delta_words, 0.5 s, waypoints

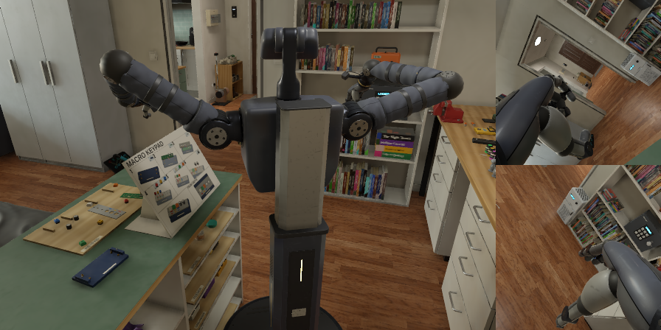R 458 425 1522, 0 100 0, -14 0 99, 96, tips 15 -12 123, 21 106 124, 4 106 125, -13 107 122, -28 104 102. L -410 392 1460, -10 78 62, -42 53 -74, 33, tips 16 -14 113, 15 -80 111, 6 -44 74, -10 -40 66, -21 -39 60. Base. Camera 714, -1 41 91, 100 2 0

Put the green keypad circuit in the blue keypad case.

R right 0 L left 92 down 104 near 38 tipnear 20 ccw 8 tipright 3 close 3t499498495i500502497m500500499r500500499l501500500 B500500500
